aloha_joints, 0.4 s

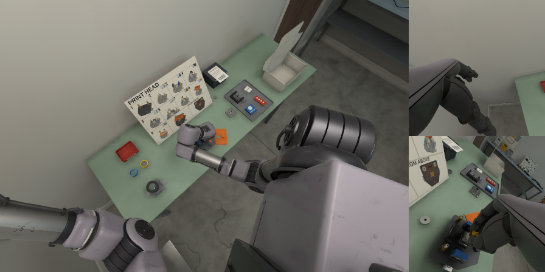R joints -5 -2 92 -35 -103 113, 318 -365 947, 1 0 -100, -44 -90 -1, 10, tips 14 32 124, 21 57 126, 5 58 125, -12 42 56, -28 40 51. L joints 49 -22 96 -23 -107 -2, 607 140 1349, 0 0 -100, -100 0 0, 96, tips 15 12 123, 26 -105 124, 5 -106 125, -16 -106 122, -40 -102 103. Torso joints 756. Base. Head -66 68. Camera 183 -52 1764, 15 -34 -93, -92 -40 0
[0.852, -0.388, 1.670, -0.398, -1.867, -0.040, 1.00, 0.015, 0.012, 0.123, 0.026, -0.105, 0.124, 0.005, -0.106, 0.125, -0.016, -0.106, 0.122, -0.040, -0.102, 0.103, -0.091, -0.028, 1.613, -0.610, -1.789, 1.977, 0.11, 0.014, 0.032, 0.124, 0.021, 0.057, 0.126, 0.005, 0.058, 0.125, -0.012, 0.042, 0.056, -0.028, 0.040, 0.051, 0.756, 0.000, 0.000, 0.000, -1.158, 1.185]

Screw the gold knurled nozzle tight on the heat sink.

[0.852, -0.388, 1.670, -0.397, -1.869, -0.039, 1.00, 0.015, 0.012, 0.123, 0.026, -0.105, 0.124, 0.005, -0.106, 0.125, -0.016, -0.106, 0.122, -0.040, -0.102, 0.103, -0.056, -0.021, 1.582, -0.579, -1.856, 2.053, 0.00, 0.018, 0.051, 0.118, 0.020, 0.046, 0.122, 0.005, 0.050, 0.121, -0.011, 0.041, 0.056, -0.027, 0.040, 0.051, 0.756, 0.000, 0.000, 0.000, -1.158, 1.185]
